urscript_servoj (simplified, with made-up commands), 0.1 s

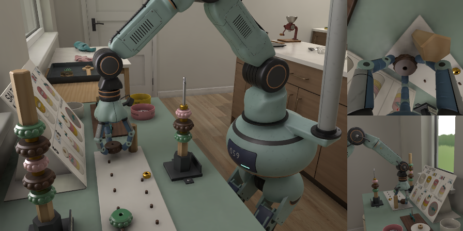R joints 10 28 95 3 47 -99, 498 -86 45, 0 0 -100, 4 100 0, 51, tips 0 -33 146, 29 17 146, -29 17 146. Torso joints 234. Camera 765 679 460, -49 -79 -37, -85 53 1
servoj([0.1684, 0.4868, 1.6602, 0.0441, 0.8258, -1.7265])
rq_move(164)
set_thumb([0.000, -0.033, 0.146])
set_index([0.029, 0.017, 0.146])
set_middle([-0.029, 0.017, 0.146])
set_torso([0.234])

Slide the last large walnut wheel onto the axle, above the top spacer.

servoj([0.1415, 0.4074, 1.6705, 0.0359, 0.8939, -1.7536])
rq_move(191)
set_thumb([0.000, -0.022, 0.143])
set_index([0.013, 0.008, 0.140])
set_middle([-0.013, 0.008, 0.140])
